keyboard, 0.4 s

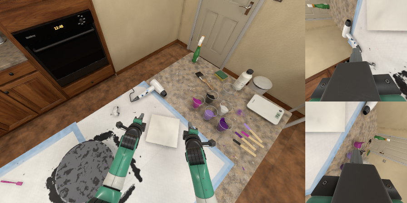R 206 668 277, 18 60 78, 9 -80 60, 0. L -60 668 331, 14 60 78, -16 80 -59, 0. Base. Head 0 57. Camera 1768, 0 84 54, 100 0 0

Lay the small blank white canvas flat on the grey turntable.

R> f41 L> f41
